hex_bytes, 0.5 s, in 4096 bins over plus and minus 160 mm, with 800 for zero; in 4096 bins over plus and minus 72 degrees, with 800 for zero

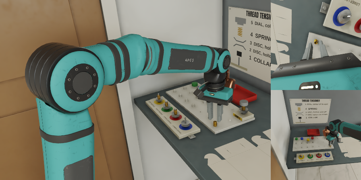R 221 550 833, 0 100 0, -77 0 64, 23. Camera 600, -6 43 90, 99 14 0

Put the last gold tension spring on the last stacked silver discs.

7FD8088E2800800800CAD
